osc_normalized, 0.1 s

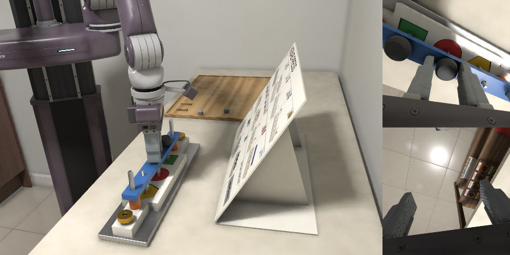R 332 -110 310, 0 0 -100, 0 100 0, 94. L 478 256 91, -1 -1 -100, 98 -21 -1, 37. Base. Camera 1166 206 465, -89 17 -42, 22 97 -6

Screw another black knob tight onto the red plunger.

[0.000, 0.000, 0.000, 0.000, 0.000, 0.000, -1.00, 0.000, 0.000, 0.000, 0.004, -0.002, 0.324, 0.22, 0.000, 0.000, 0.000]
